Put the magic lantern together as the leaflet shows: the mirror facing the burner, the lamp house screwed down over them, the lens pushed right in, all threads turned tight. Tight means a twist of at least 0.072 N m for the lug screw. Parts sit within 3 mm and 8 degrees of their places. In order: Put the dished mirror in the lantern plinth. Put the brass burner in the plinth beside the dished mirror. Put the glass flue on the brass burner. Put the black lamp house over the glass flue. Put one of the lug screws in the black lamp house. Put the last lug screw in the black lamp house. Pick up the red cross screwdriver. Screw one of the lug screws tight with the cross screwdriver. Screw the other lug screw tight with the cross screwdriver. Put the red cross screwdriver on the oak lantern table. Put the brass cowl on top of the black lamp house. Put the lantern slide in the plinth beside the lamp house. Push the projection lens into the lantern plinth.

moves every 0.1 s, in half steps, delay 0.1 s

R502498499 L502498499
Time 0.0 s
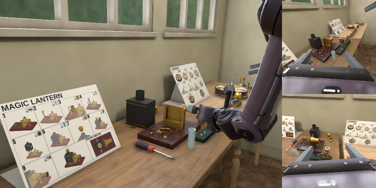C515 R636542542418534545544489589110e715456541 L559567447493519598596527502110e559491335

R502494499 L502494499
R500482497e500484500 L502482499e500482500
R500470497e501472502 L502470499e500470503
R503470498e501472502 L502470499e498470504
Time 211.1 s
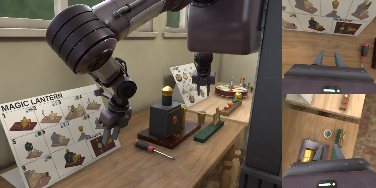C515 R589580548520590538591497460036e631474548 L475593438476595520558497581037e478504349

R568540496512532499500
R546532502509518499500
R522522504504506499500
R508510501500502500500
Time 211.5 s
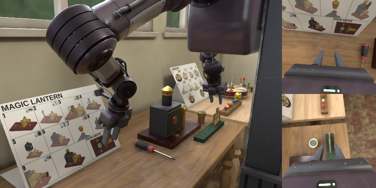C515 R601588548528587541582500442036e631475548 L475593438476595520558497581037e478504349

hold
hold
hold
hold
hold
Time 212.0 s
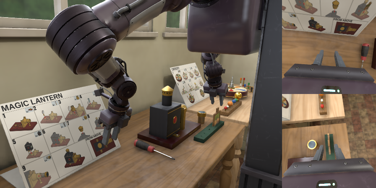C515 R602589548529587540581500442036e631475548 L475593438476595520558497581037e478504349

R499500498
Re485500506
hold
R499498498
hold
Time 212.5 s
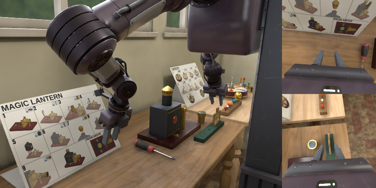C515 R602589549529587540581500442036e630475549 L475593438476595520558497581037e478504349

R503502498
R506512505
R508524511
R510532515
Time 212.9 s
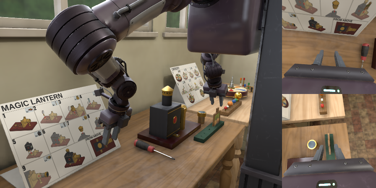C515 R602591549529587540581500442036e630475549 L475593438476595520558497581037e478504349

R512532513
R510522510
R506512505
hold
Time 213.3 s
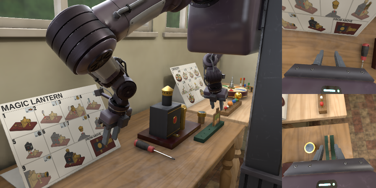C515 R605597553529587540581500442036e628477549 L475593438476595520558497581037e478504349

R500500497
hold
R500500497500500500464
hold
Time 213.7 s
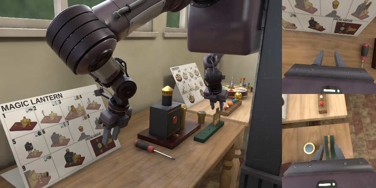C515 R605598553529587540581500442036e628477549 L475593438476595520558497581037e478504349

hold
R502498499
hold
hold
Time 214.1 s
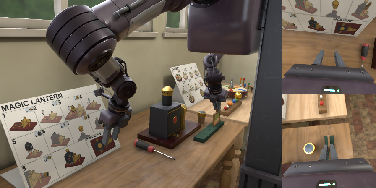C515 R605598553529587540581500442008e628477549 L475593438476595520558497581037e478504349

hold
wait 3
R500486497
R499468498
R494446499500498500500
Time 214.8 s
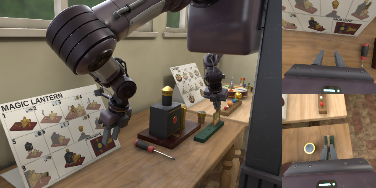C515 R605596552529587540581500442007e629476549 L475593438476595520558497581037e478504349

R482430503498492501500
R457420511493478500500
R427416518490464500500
R407424517488452501500
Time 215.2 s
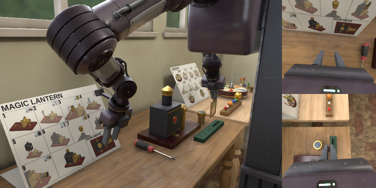C515 R595578555522589540590498456007e638470544 L475593438476595520558497581037e478504349

R397436514488444501500
R396448506488440501500
R402458497491438501500
R409464486494436502500
